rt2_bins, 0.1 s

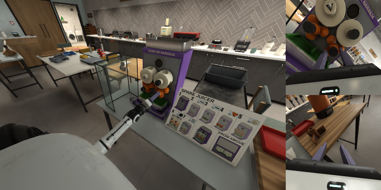R 403 -374 70, 69 -49 -53, -72 -55 -43, 56. L 661 366 182, 100 4 0, 2 -56 82, 52. Base. Head 40 36. Camera 137 56 622, 62 52 -59, 64 -77 0

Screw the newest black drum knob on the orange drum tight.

0 128 128 128 128 128 128 143 128 128 128 85 127 128 152 128 128 128 128 128
